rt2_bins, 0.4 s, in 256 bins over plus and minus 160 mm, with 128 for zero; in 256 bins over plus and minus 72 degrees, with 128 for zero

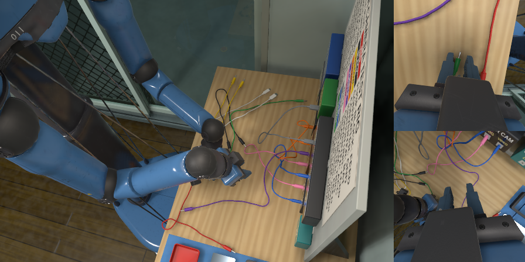R 485 -44 245, 33 35 -88, 72 -70 0, 28. L 350 -9 28, -6 -33 -94, -99 17 0, 23. Base. Camera 599 -380 1156, -27 41 -87, 95 28 -16

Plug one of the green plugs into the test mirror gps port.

0 128 128 128 128 128 128 180 147 181 155 125 128 175 178 128 128 128
